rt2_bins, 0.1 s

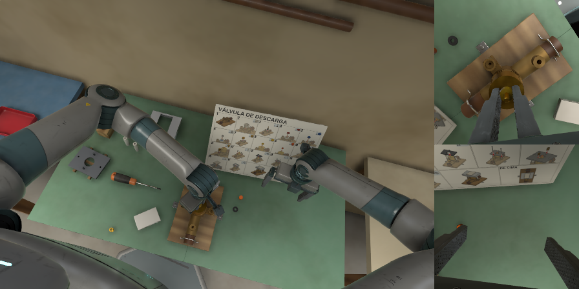R 534 -338 149, 0 0 -100, 0 -100 0, 128. L 379 -74 119, 0 0 -100, -93 37 0, 19. Base. Camera 165 -131 1037, 45 8 -89, 36 -93 10

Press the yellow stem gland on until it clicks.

0 128 128 128 128 128 128 0 128 128 128 128 128 128 192 128 128 128
